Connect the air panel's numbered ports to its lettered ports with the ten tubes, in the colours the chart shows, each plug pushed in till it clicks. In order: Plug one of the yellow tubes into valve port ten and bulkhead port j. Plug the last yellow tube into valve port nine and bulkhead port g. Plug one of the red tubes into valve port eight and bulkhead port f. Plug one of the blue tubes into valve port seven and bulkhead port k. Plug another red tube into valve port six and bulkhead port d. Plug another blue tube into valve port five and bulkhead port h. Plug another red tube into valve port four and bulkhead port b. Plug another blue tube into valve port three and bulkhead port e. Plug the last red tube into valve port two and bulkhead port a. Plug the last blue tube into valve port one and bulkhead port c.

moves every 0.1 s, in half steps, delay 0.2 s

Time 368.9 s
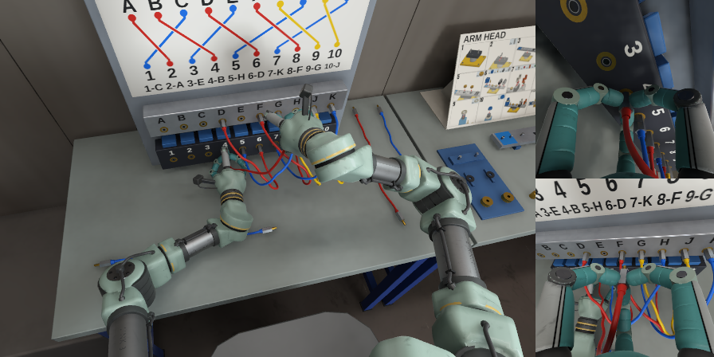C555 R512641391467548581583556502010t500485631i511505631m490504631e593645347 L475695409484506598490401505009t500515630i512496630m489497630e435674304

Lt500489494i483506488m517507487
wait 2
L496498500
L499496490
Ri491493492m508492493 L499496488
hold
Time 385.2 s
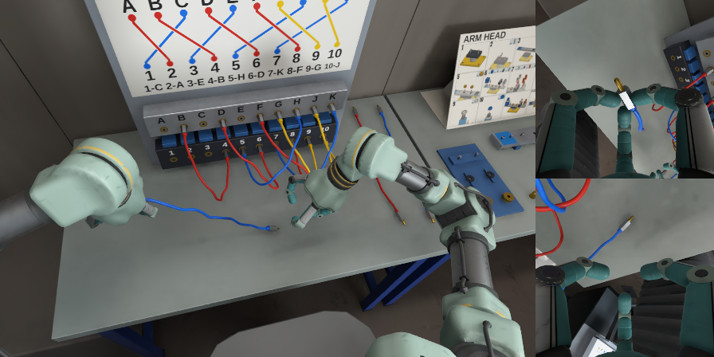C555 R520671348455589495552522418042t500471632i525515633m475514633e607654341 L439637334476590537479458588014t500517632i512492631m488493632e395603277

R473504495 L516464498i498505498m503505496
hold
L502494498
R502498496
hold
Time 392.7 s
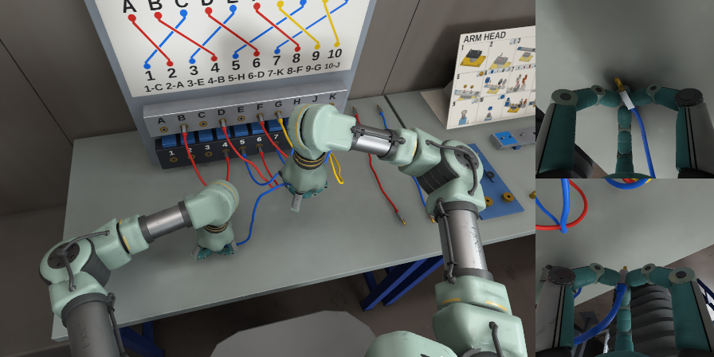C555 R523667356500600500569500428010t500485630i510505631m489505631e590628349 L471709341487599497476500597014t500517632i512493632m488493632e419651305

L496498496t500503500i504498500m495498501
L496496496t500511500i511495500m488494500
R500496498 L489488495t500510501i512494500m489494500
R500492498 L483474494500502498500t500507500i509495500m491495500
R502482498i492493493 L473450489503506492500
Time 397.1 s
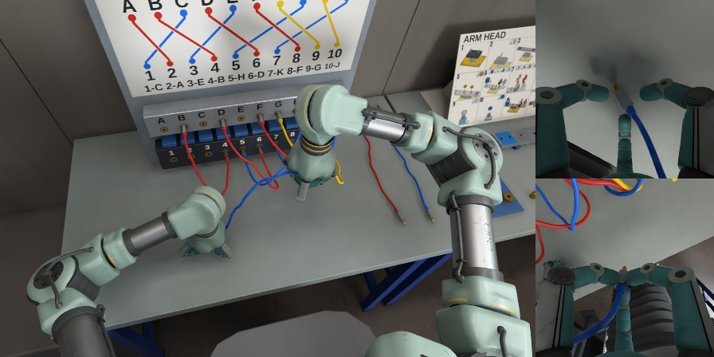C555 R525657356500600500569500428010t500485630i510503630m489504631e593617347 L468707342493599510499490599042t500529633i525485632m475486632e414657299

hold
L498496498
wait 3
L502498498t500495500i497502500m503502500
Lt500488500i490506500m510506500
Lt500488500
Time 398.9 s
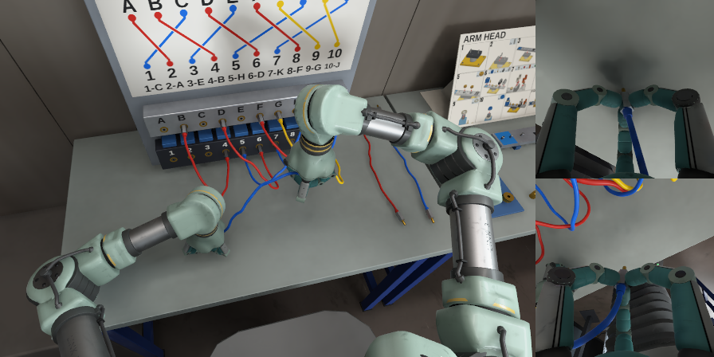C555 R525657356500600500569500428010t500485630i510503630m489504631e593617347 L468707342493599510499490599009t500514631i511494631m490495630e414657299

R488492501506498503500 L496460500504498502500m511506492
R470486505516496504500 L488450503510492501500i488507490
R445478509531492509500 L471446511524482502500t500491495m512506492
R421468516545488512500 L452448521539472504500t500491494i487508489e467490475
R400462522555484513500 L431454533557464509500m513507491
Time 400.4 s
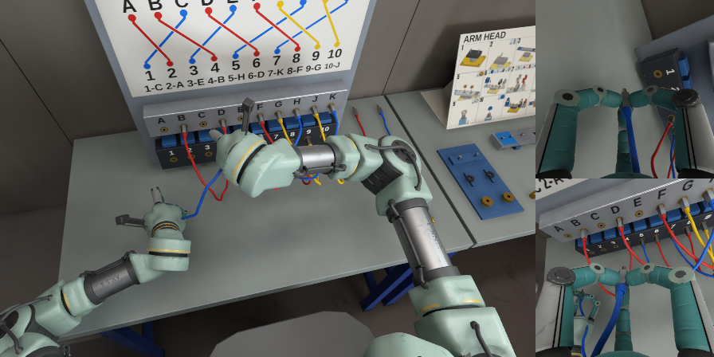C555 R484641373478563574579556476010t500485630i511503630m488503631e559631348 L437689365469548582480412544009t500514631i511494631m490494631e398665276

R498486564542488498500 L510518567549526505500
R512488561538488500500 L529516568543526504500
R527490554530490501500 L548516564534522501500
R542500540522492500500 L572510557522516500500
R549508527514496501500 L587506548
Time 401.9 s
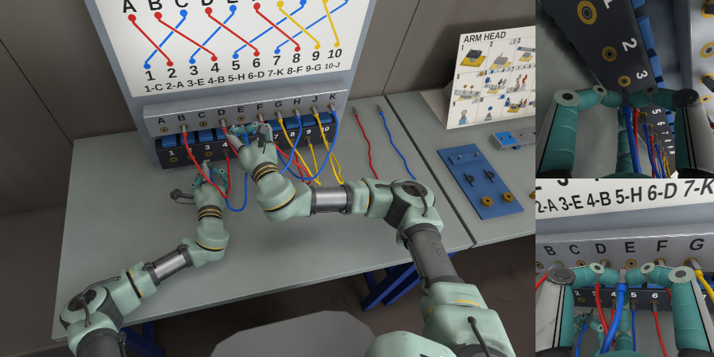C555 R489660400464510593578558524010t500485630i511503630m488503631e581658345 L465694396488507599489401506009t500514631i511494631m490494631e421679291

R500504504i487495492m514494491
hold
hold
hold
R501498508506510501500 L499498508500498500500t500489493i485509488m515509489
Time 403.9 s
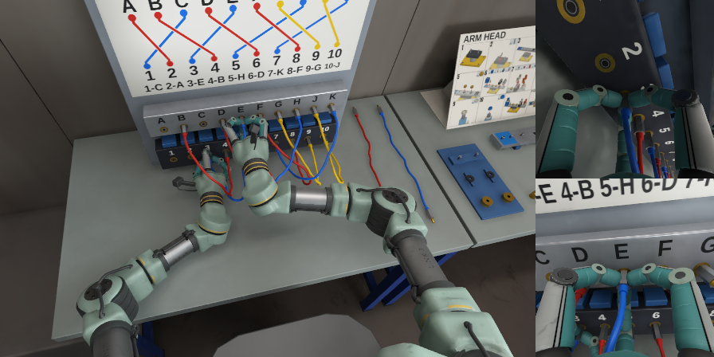C555 R487663412475500597580557520009t500487631i510505631m489506632e571660345 L463695407485506599490401505009t500513632i511494632m490494631e427677297

hold
R500498500 L498498502i485509488
R501498490 L501498490m514509489
R501498488 L501498488
R501496488
hold
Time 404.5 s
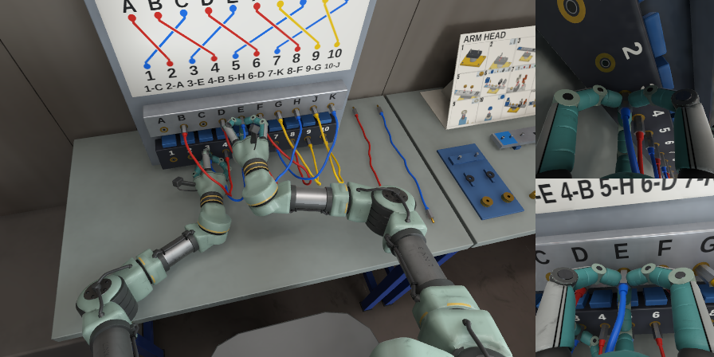C555 R488663412475500597580557520009t500487631i510505632m489506632e572660345 L463695406485506599490401505009t500514632i511494632m490494631e426678297

L501496492i486508489m514508490
Ri486493489m515492489
Rt500507496i489495492m511494492 Lt500492495i489506492m510506493
Rt500502499i496498498m504498498 L501496494t500497498i496502497m504502497
R499496494t500499500i501500500m499500500 Lt500501500i501500500m500500499
Rt500498500i502501500m498501500 L500496496t500502500i502499500m498499500
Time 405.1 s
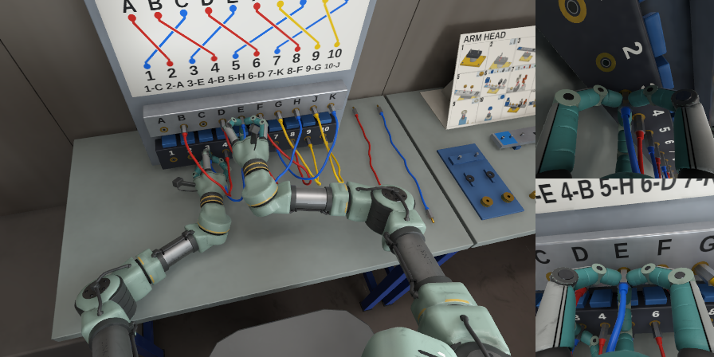C555 R488663411475501597580557520009t500487632i510505632m489506633e572661345 L463695406485507599489401505009t500514632i511494632m490494632e426678296

R498498498t500497499i503501499m498501499 L500496498t500504500i503498500m498499500
Rt500496499i504502499m497502499 Lt500504499i504498499m497498499
R500498496t500488500i512507499m488507499 L500496496t500512501i511494500m488493499
R505496485t500488502i513509500m488507500 L503496486t500511500i512493500m486492500
R511492473i510507500 L501498472t500509500m489494501
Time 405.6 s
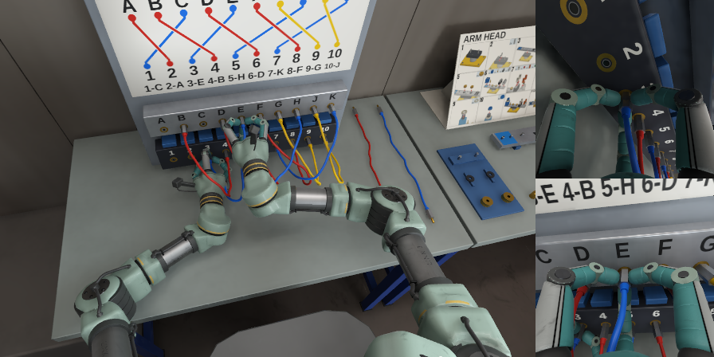C555 R487663411475500597580557520015t500483631i513507632m487507633e572660344 L463695406485507599489401505016t500518632i513492632m487493632e426678296

R526482453t500496501i505503501 L493498448t500504500m495497501e471506475
R538468438500500500500 L481494425498500500500e454506460
R555446424494500499500 L465488403492500499500e432498442
R565424419488500497500 L453480388485500495500e417486432
R570408417477502494500 L444466381475500492500
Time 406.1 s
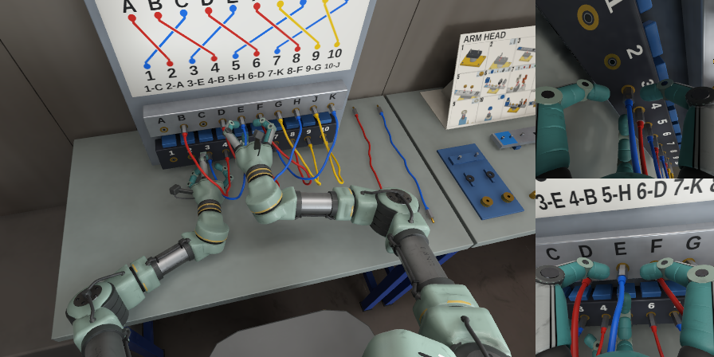C555 R492660403475501597580557520042t500471633i525514633m475514633e578663344 L461695396485508599489401506042t500529633i525486632m475486632e418679289

R568406417469502493500 L448458378465500491500
R563412422463502495500 L461454389459504492500
R558426430464504499500 L475456404457506492500
R551442441468506503500e445514497 L484464421461510492500
R545456449473508507500e450502501 L492468436465510491500
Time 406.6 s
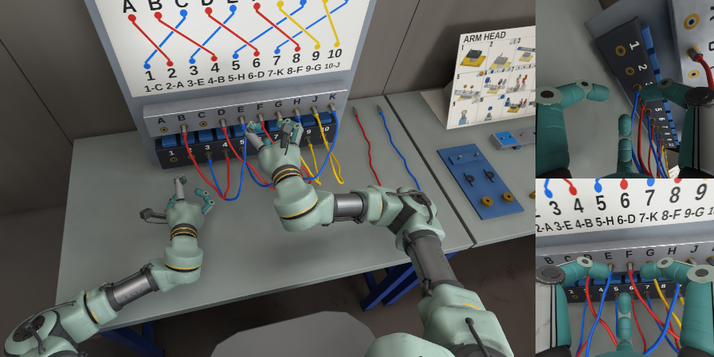C555 R506642385475521595581557508042t500471633i526514633m475514633e580662344 L451688371487530595484405528042t500529633i525486632m475485632e399669275

R536468460477508508500e496454516 L497474450471510493500
R531476469481508510500e541404528 L502478462477510494500
R532482475483508512500e567376528 L505484469480510496500
R534488475483510512500e568380520 L505486471482510496500
R534488473483510514500e559390508 L505484473482510496500
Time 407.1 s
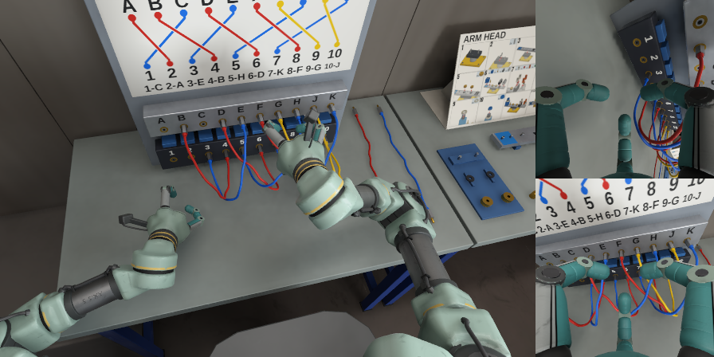C555 R514635377478537590579561494042t500471633i526514633m475514633e578655346 L449683359496550586482415549042t500529633i525486632m475485632e393659271

R534488473481510514500e556398501 L505482469479512494500
R543490466476514520500 L506480461473516493500
R556492456467520529500e576388479 L509476451465522491500
R573496449457528538500e595388465 L515470442457528488500
R585500448452536543500e600410456 L516464436450532485500
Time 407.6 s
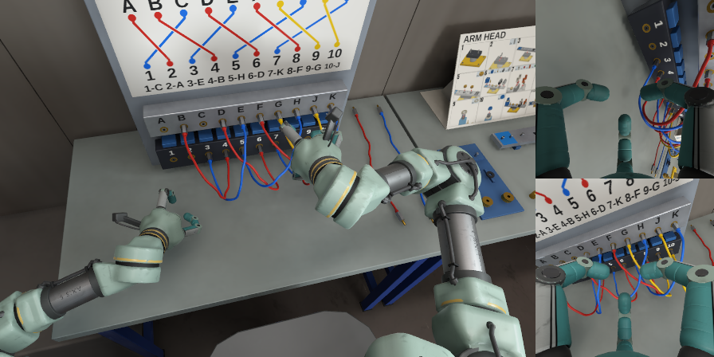C555 R522634371481546586571567480042t500471633i526514633m475514633e593629348 L451681352505563577483424563042t500529633i525486632m475485632e389651269

R590510453448540545500 L518456434446534483500
R591522463446546543500 L520452438444536481500
R593544481448554545500 L519448446446536483500
R596568499450564545500 L518448456452532482500
R598588513448572543500 L513458469465524487500
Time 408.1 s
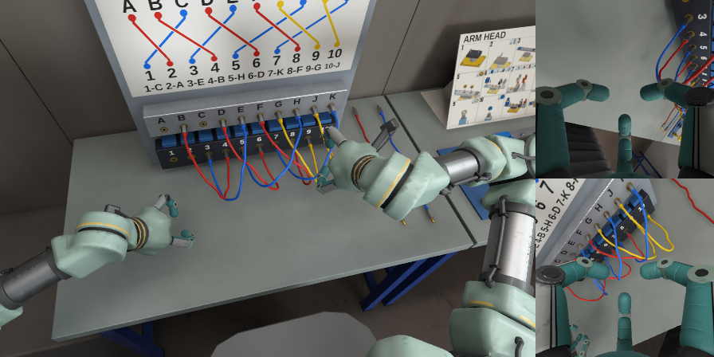C555 R540636361484569571537571440042t500471633i526514633m475514633e614612339 L454674338528584546494453588042t500529633i525486632m475485632e385635266

R598598521447576537500 L510470481477516492500
R597602525447578531500e564566458 L505484489
R597602525446582525500e551562463 L501492494496504498500
R595602525448584521500 L500498496
R595604525449588515500
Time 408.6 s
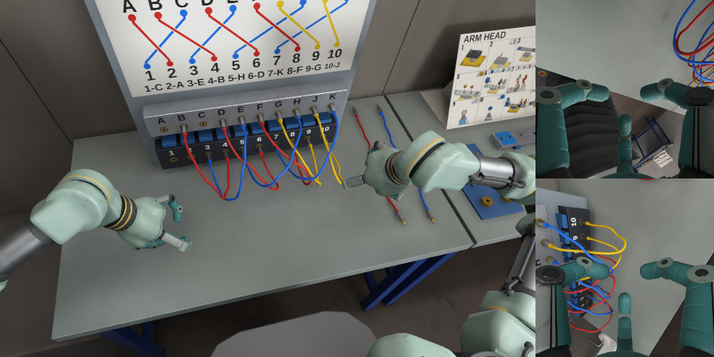C555 R561655363490589545476542412042t500471633i526514633m475514633e634623329 L458666331542589518507477597042t500529633i525486632m475485632e387629269

R595604527453588509500
R595604527454590502500
R591600525457586496500
R584592522461580494500
R568572518469564493500
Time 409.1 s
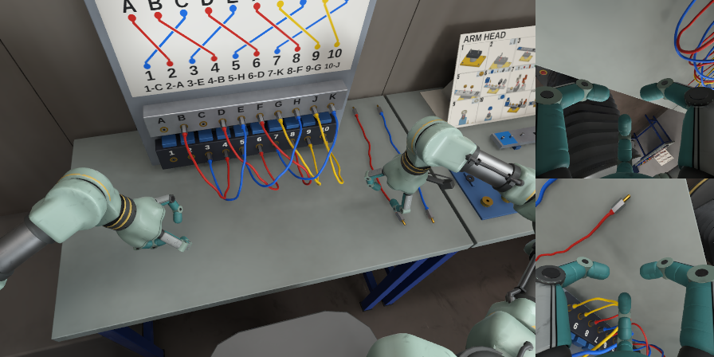C555 R582679369499599511420505440042t500471633i526514633m475514633e641632323 L457666331542589518508477597042t500529633i525486632m475485632e387629269

R549550511477546494500
R527526505487524495500
hold
hold
hold
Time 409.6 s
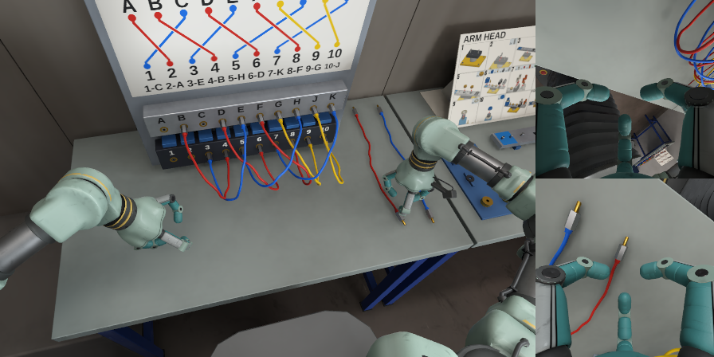C555 R597695372502599486402500481042t500471633i526514633m475514633e639636324 L458666331542589518508477597042t500529633i525486632m475485632e387629269

hold
hold
R498496500
L500500498
hold
hold
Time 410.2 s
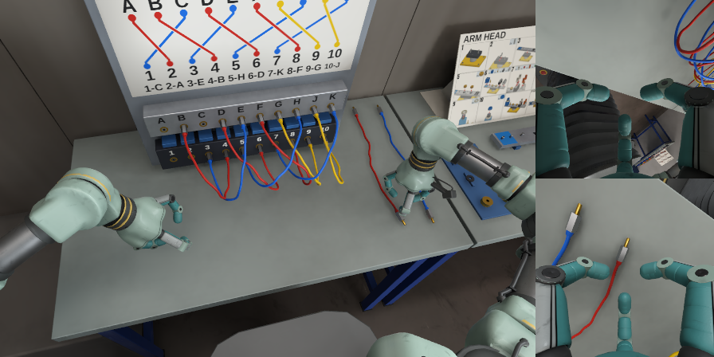C555 R597695372503599486402500481042t500471633i526514633m475514633e639635324 L458666331542589518508477597042t500529633i525486632m475485632e387629269

hold
R501510494500496500500t500505500i496498500m504498500
R503526490500490500500t500506500i495498500
R505548485500484500500i495498500m505498500
R506562483500480500500t500500499i498499499m501499499
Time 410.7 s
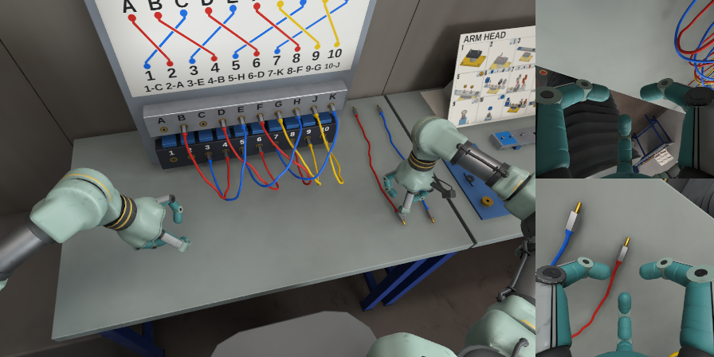C555 R597696372503599486402500480039t500473633i524513633m476514633e639636324 L457666331542589518508477597042t500529633i525486632m475485632e387629269

R504562484500482500500t500502498i496498498m504498498
R505550485500488502500t500499499i499499499m501499499
R501534490500494502500t500501499i496498498m504498498
R501522494t500501501i500500501m500500501
Rt500501500i498499500m501499500
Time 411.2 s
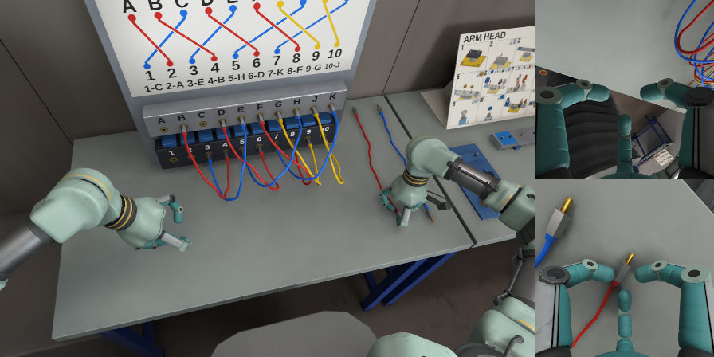C555 R598709370504599486405500469030t500477632i519511632m480511631e640642323 L458666331542589518508477597042t500529633i525486632m475485632e387629269

Rt500501501i501501502m499501502
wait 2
Ri501500500
Rt500504500i496497500m503498501
Rt500505500m504498500
Ri495497500
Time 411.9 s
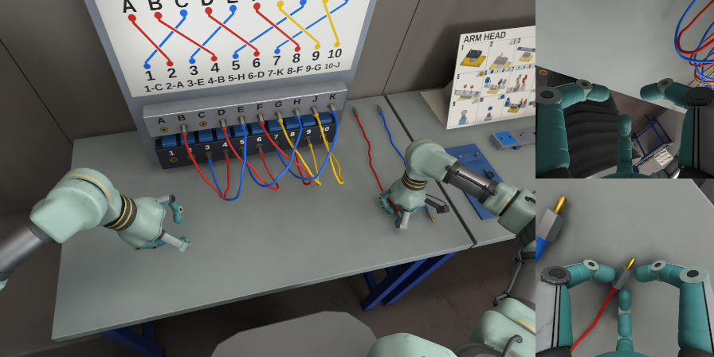C555 R598711369504599487405499468028t500478633i519511633m481511632e640643322 L458666331542589518508477597042t500529633i525486632m475485632e387629269

Rt500504500i495497500m504497500
Rt500498500i499500500m504497500
Rm504497500
Rt500501499i498498498m502499499
Rt500505497i495496496m503498497
Rt500505498i495497497m501499498
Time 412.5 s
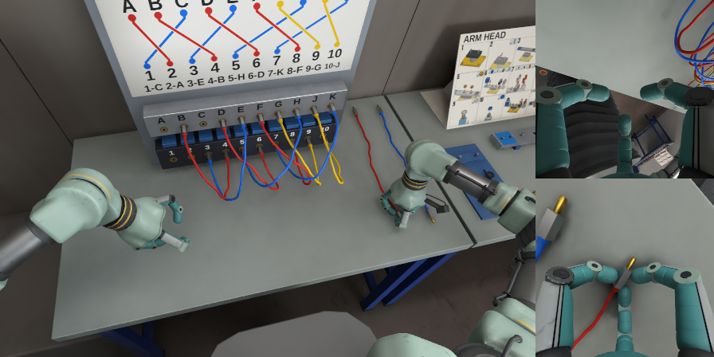C555 R598711369504599486405499468019t500480633i514509633m486508633e640643322 L457666331542589518508477597042t500529633i525486632m475485632e387629269

R500490498i497498499
R500478500502498500500t500504499i498497499m501498499
R498454500504494500500i498496498m502498498
R498428500508488499500t500504498
R498390500516474500500t500505498i497495498m503497498
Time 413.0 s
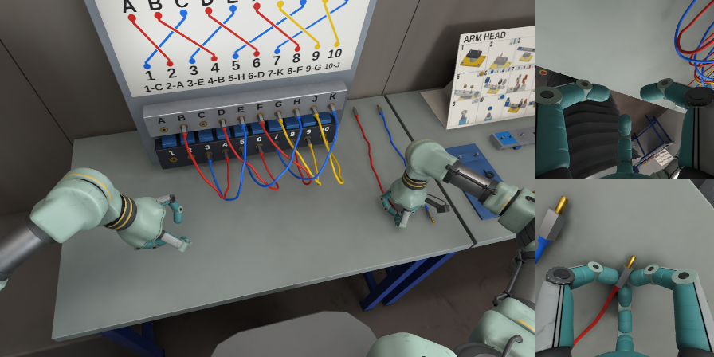C555 R598709369504599487405500467014t500483632i511508632m488507631e640642322 L458666331542589518508477597042t500529633i525486632m475485632e387629269

R500358496524458502500
R499330494532442501500
R501314490536432499500t500505497i497494497
R501306490540428494500t500506497i496494496m503496498
R501302490541426490500t500506496i496493495m504496497
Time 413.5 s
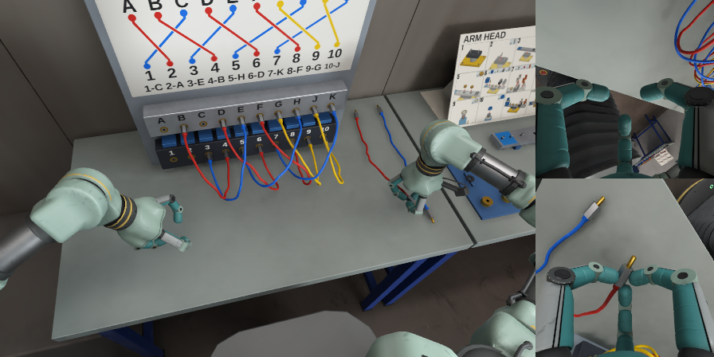C555 R598682370505600505418507443014t500483633i511508632m488507631e646630317 L458666331542589518508477597042t500529633i525486632m475485632e387629269

R501302492541428486500
R501304494542428480500m503496497
R499304494542432476500
R497306494544434472500e487424495
R493310493541438468500i497493497e485410489
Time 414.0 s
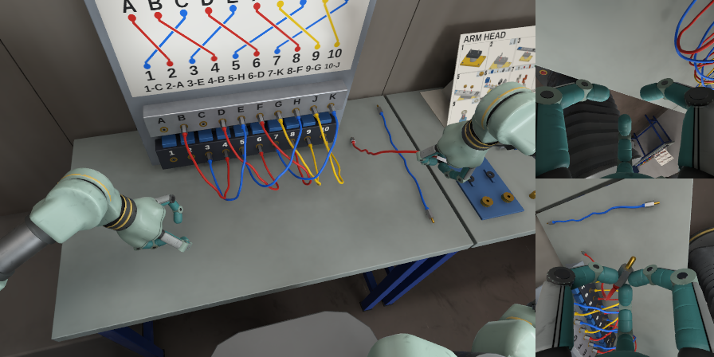C555 R598638369502592538462536415013t500483632i510508632m489507632e648617313 L458666331542589518508477597042t500529633i525486632m475485632e387629269

R485322489541444466500e483408486
R458350482533454471500e470414499
R423386473526466477500e459420510
R384432465515480487500i498493497m501495498e444416519
R355464460
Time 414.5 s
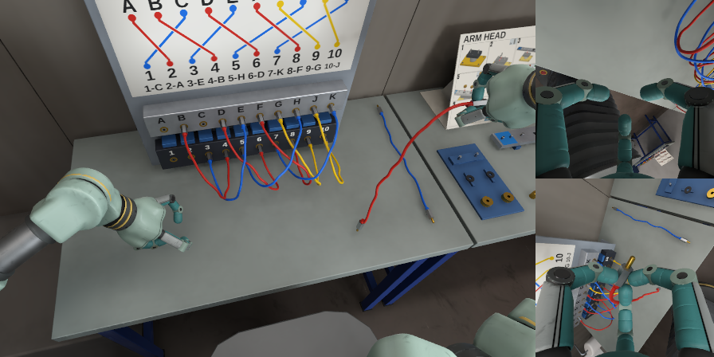C555 R596602369499578562507562422013t500483633i510507632m490507632e645602310 L458666331542589518508477597042t500529633i525486632m475485632e387629269

R337484455 L498498498
R331490454
R331492452
R333494452
R333494452500498502500
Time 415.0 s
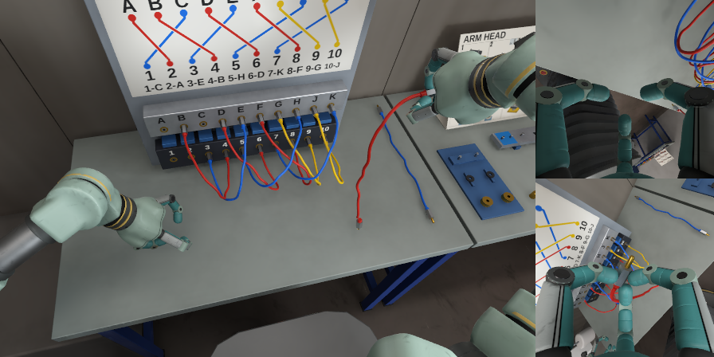C555 R565593360499574567518566427013t500482633i511507632m490507632e628581315 L457666331542589518508477597042t500529633i525486632m475485632e387629269

R335492452
R337492453i498494497m500494498e346446509
R345492455e347458501
R368494460
R399496470
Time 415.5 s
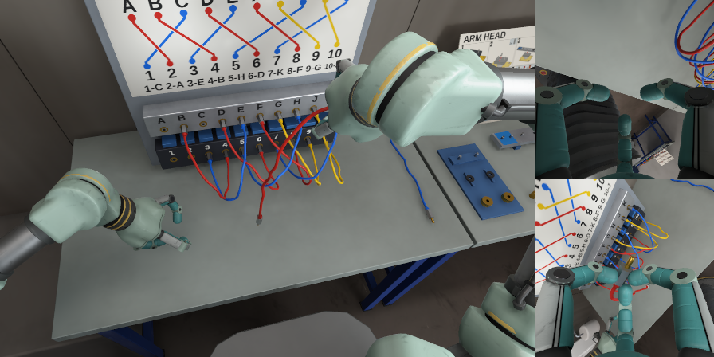C555 R524592349498574567518566427013t500482633i511507632m490507632e590561318 L457666331542589518508477597042t500529633i525486632m475485632e387629269

R444504481
R481514492
R510536499
R524556504
R535578505 L504498500
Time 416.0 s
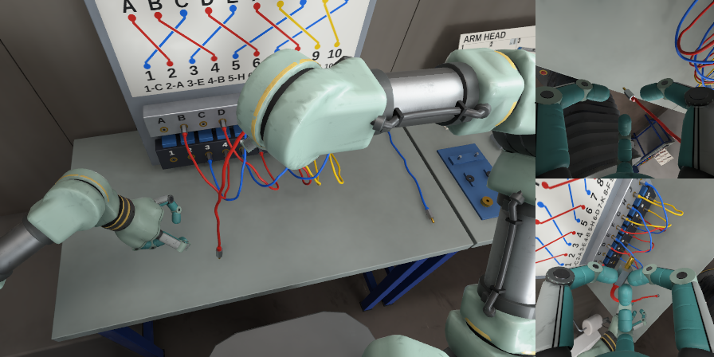C555 R507593344498574567518566428013t500482633i510507632m489507632e577559317 L457666331542589518508477597042t500529633i525486632m475485632e387629270

R539588508 L506498499
R549586509498500500500 L516502502
R557576513496500500500e548552544 L533506505
R574556519490500499500e566554538 L555512511
R587540524486500497500e579554531 L574516515
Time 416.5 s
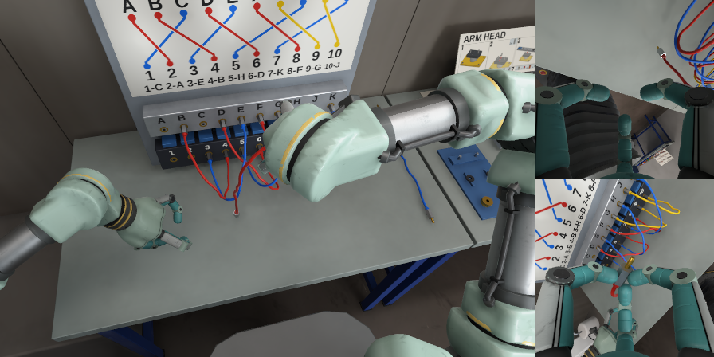C555 R514611346498574567518566427013t500482633i510507632m489507632e585567324 L458667331542589518508477597042t500529633i525486632m475485632e388629271

R597526529484500496500e592554519 L588520518
R601518530482500496500e593554511 L592522517
R599514529482500496500e591554503 L584520516
R591510527484500496500e580548498 L572516513
R572508521487500495500e560540498 L551512509
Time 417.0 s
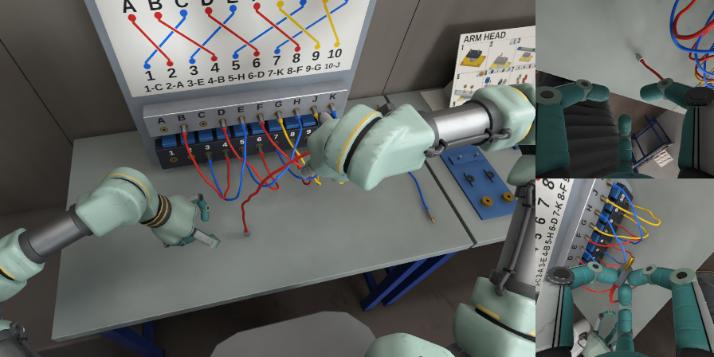C555 R531619352499580560520559421013t500482633i510507632m489507632e601576328 L473671335542589517508477597042t500529633i525486632m475485632e394630282

R552504515490500497500 L533506505
R527502505
R510500501498502498500
Rt500508495m500495498
R500496496
